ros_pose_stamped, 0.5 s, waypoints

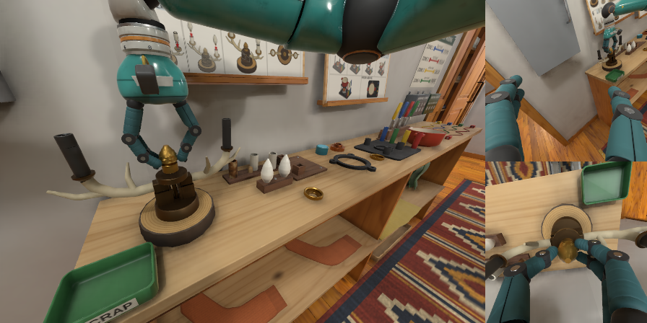R 480 -62 963, 0 0 -100, 9 100 0, 25, tips 0 -21 146, 12 21 146, -12 21 147. L 169 443 1155, 88 -43 -20, -47 -78 -41, 126, tips 0 75 145, 12 -74 147, -12 -74 147. Base. Head -29 25. Camera 188 -45 1071, 79 -45 -42, -49 -87 0
right_pose: {position: {x: 0.4801, y: -0.0617, z: 0.9627}, orientation: {x: -0.047, y: -0.999, z: -0.001, w: 0.001}}
right_gripper: {position: 0.0249}
right_thumb: {thumb_x: 0.0000, thumb_y: -0.0209, thumb_z: 0.1456}
right_index: {index_x: 0.0115, index_y: 0.0208, index_z: 0.1463}
right_middle: {middle_x: -0.0115, middle_y: 0.0213, middle_z: 0.1469}
left_pose: {position: {x: 0.1686, y: 0.4429, z: 1.1554}, orientation: {x: 0.701, y: -0.332, z: 0.631, w: 0.008}}
left_gripper: {position: 0.1261}
left_thumb: {thumb_x: 0.0000, thumb_y: 0.0751, thumb_z: 0.1455}
left_index: {index_x: 0.0115, index_y: -0.0741, index_z: 0.1465}
left_middle: {middle_x: -0.0115, middle_y: -0.0741, middle_z: 0.1465}
base: {forward: 0.0000, left: 0.0000, turn_left: 0.000}
head: {pan: -0.513, tilt: 0.431}

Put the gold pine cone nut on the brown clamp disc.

right_pose: {position: {x: 0.4814, y: -0.0634, z: 0.9613}, orientation: {x: 0.099, y: -0.994, z: 0.003, w: -0.049}}
right_gripper: {position: 0.0350}
right_thumb: {thumb_x: 0.0000, thumb_y: -0.0256, thumb_z: 0.1456}
right_index: {index_x: 0.0115, index_y: 0.0259, index_z: 0.1463}
right_middle: {middle_x: -0.0115, middle_y: 0.0248, middle_z: 0.1469}
left_pose: {position: {x: 0.1689, y: 0.4428, z: 1.1553}, orientation: {x: 0.701, y: -0.332, z: 0.631, w: 0.008}}
base: {forward: 0.0000, left: -0.0002, turn_left: 0.000}
